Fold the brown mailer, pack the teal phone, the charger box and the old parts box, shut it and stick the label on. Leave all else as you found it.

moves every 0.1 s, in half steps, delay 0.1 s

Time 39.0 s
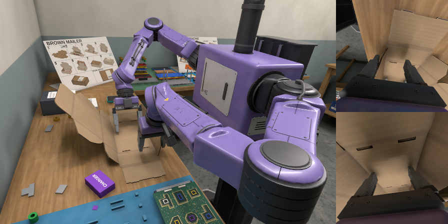C527 R468614422517588456594500535085e482525515 L491607387489595531406500466068e539551298

L441518558483498496497
L460522557e428494565
L475520536e459506539
L491512477504500501500e520520483
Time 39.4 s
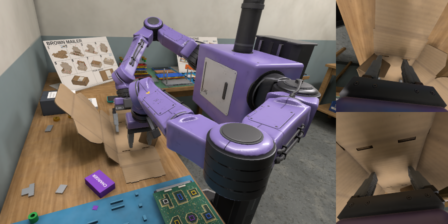C527 R468614422517588455594500535085e482525515 L482609394491597524406500466054e527550308

L504506420513500506511e578526435
L516502378516500506500e620520407
L522500367516500506515e630512413
L517498402e600508440
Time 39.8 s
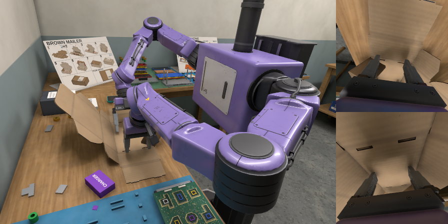C527 R468614422517588455594500535085e482524515 L482610386490595528406500465065e535553302

L509498445504500501500e557506469
Le522502490
L498502496
hold
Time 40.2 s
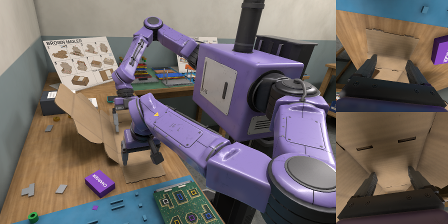C527 R468614422517588455594500535085e482524515 L484610373488594532406500465080e547554294

hold
hold
hold
L476492482503500500504
L451484464504500501514
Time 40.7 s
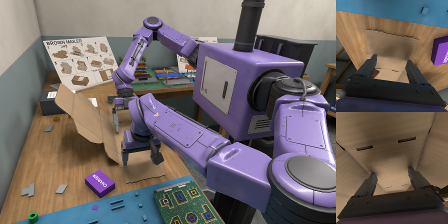C527 R468614422517588455594500535085e482524515 L484610373488594532406500465080e547554294

L422484456
L409490468504500501500
L414500512e442508532
L440506556e433508540
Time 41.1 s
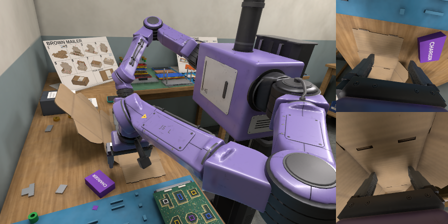C527 R468614422517588456594500535085e482524515 L475608368488593534406500466094e545553295

L499502575494500498500e453500528
L557492572485498496494e474480515
L588484553480500493500
L587484542480500493492
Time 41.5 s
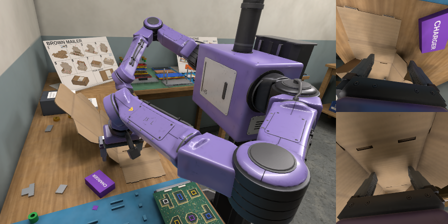C527 R468614422517588455594500535085e482524515 L471607377488594532406500465088e537553300

L553486542484500494500
L518492547491500495489
L491504558493500496500e447494542
L477520567491500495489
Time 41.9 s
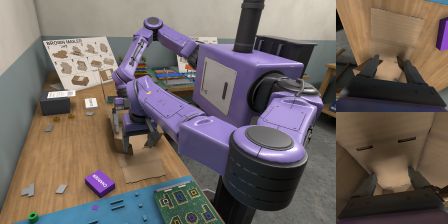C527 R468614422517588455594500535085e482525515 L482605384491597523406499465069e534547302

L471532572490500494500
L472536571487502494512
L475536560484500494500
L480538549484500494515
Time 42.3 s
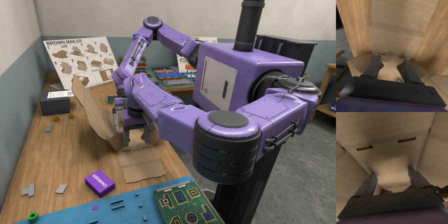C527 R468614422517588455594500535085e482524515 L479608395494598517406500465070e523547312

L483534536484500494500e460504560
L488530524488500495509e471506547
L491522514493500496500e484508526
Re494502495 Le491504514
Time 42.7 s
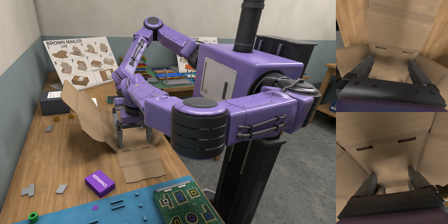C527 R468614422517588455594500535085e482525515 L476614401497600508406500465094e516547323

hold
hold
hold
L497500503500500500493
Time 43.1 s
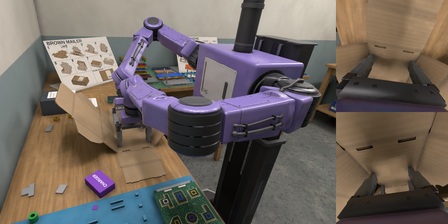C527 R468614422517588455594500535085e482525515 L476615402498600507406500465094e515547324

L495498509
L491498516504500501476
L488498527509500502500
L484498531512500505473
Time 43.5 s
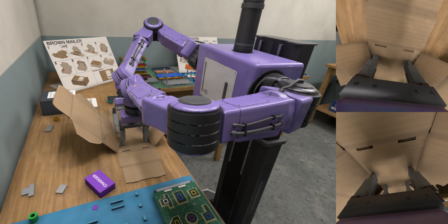C527 R468614422517588455594500535085e482525515 L476615403497600507406500465062e514547325

L485500534513500506500e496518505
Re497508497 L484498531513500506485e499522502
L487500525516500506500e506526490
L489498519520500507515
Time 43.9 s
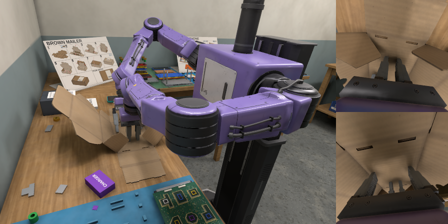C527 R468614422517588455594500535085e482525516 L474614408494599514406499465020e514549326

L494498510519500505500
L496496505516500506540
L496502502510500503540
L497508500506500502515
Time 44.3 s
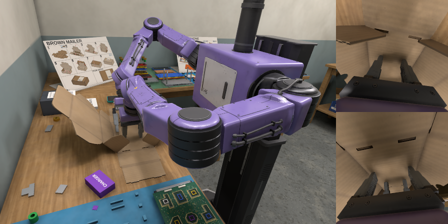C527 R468614422517588455594500535085e482525515 L473614410491597523406500465065e515552323

L497518500
L497524500
L497522500
hold
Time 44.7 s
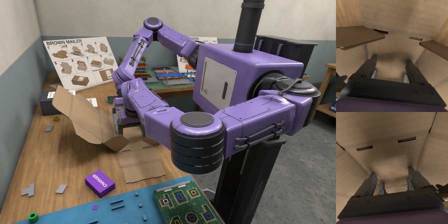C527 R468614422517588455594500535085e482525515 L473615410490596526406500465080e516554322

hold
hold
R502506501
R499492507502500501495
R493486530504500501500
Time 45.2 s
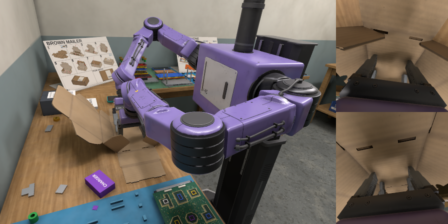C527 R468614422517588456594500535085e482525515 L473615410490596526406500465080e516554322

R480482559507500504478
R465482588510502503500
R456486609512500505497
R454492623513500503500e562536578
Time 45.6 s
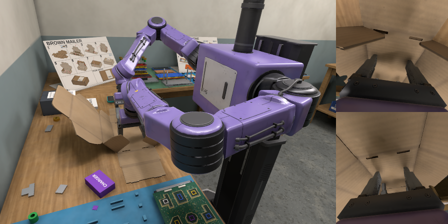C527 R465611431515590459594501535060e487524521 L473615410490596526406500465080e516554322

R455496632513500503505e568550581
R459500636513500503500
R469498630510500503518
R497500610
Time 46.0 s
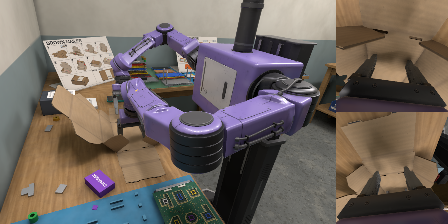C527 R458610452512593465594501535079e497531534 L473615410490596526406500465080e516554322

R528500581501498498511e595670558
R560502556e604690538
R577500536497500497500
R573498494
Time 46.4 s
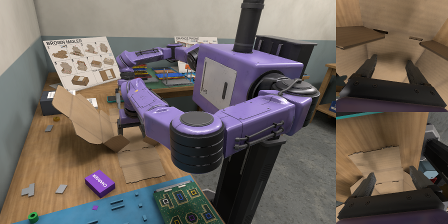C527 R463610465513593465593500536094e512555544 L473615410490596526406500465080e516554322

R555498447501502498494
R515496426506500500500
R473494430510500501500e394322477
R447492442510500503479
